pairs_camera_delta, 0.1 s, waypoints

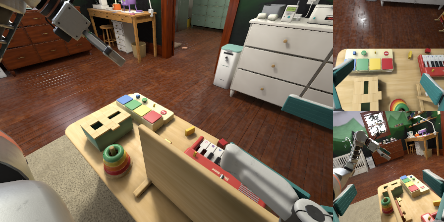R 115 13 177, -62 -45 64, 79 -34 52, 144. L -181 -190 505, 50 34 80, 59 54 -60, 144. Camera 1089, 0 -77 -64

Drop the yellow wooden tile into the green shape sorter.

R: position x=+0 y=+0 z=+0 | L: position x=+17 y=+11 z=+20 rotation rx=+0.1 ry=+0.1 rz=-0.1
